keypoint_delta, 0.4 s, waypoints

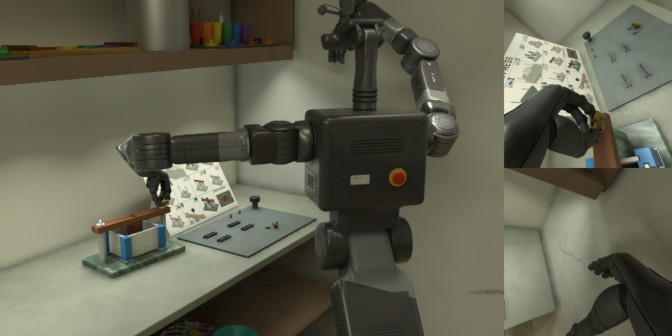R 303 107 2054, 0 100 0, -18 0 98, 96, tips 15 -12 123, 21 106 124, 4 106 125, -13 107 122, -28 104 102. L -303 536 1743, 0 100 1, -47 1 -88, 5, tips 19 -35 123, 28 -63 126, 6 -47 120, -10 -43 56, -22 -42 51. Base. Camera 1515, 0 24 97, 100 1 0

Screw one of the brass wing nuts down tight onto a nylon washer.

R501500500 L501498500490500480511499518t497510500i498492499m501483504r500501504l501503504 B500500500
